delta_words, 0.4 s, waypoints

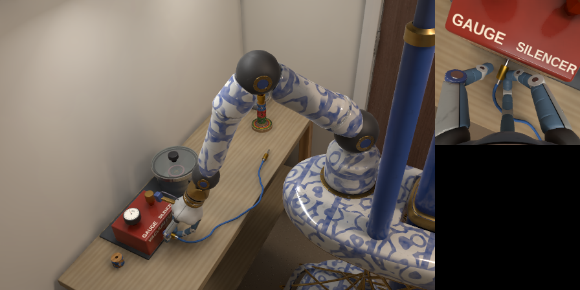R -212 1032 837, -45 90 1, 55 27 79, 19, tips 0 -36 146, 5 3 145, -8 5 147. Base. Camera 1066, -6 64 76, 100 9 0

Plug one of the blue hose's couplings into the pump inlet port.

R right 14 down 3 near 7 tipaway 1 ccw 3 tipleft 2 close 18t500505500i499500502m505497500 B500500500
